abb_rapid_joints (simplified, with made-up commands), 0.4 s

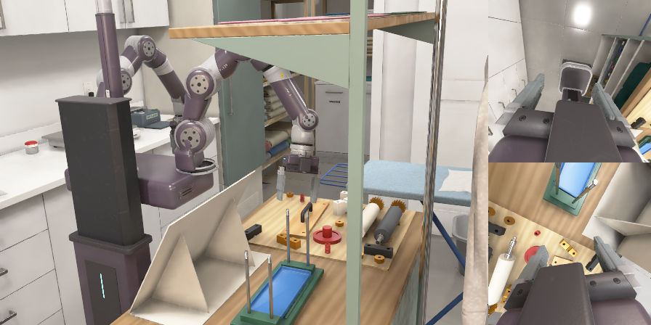R joints 71 13 26 111 -24 39 89, 109 -497 187, -28 2 -96, -62 76 19, 91. L joints -8 27 13 104 0 35 8, 444 134 178, 0 0 -100, 0 -100 0, 94. Torso joints 760. Base. Camera -1117 -1024 693, 83 47 -28, 48 -88 -5
T_ROB_R: MoveAbsJ [70.6,13.4,25.8,110.8,-23.9,38.8,88.9], v10, fine, tool0;
T_ROB_R: g_MoveTo 91.0;
T_ROB_L: MoveAbsJ [-8.0,27.3,13.2,104.3,0.0,35.2,8.0], v10, fine, tool0;
T_ROB_L: g_MoveTo 94.0;
Set_torso [760.5];
Set_base [0.0,0.0,0.0];

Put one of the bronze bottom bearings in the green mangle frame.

T_ROB_R: MoveAbsJ [62.3,23.2,35.2,102.5,-24.5,36.6,141.6], v300, fine, tool0;
T_ROB_L: MoveAbsJ [-8.0,27.4,13.2,104.3,0.0,35.3,8.0], v10, fine, tool0;
Set_base [0.0,0.1,0.0];
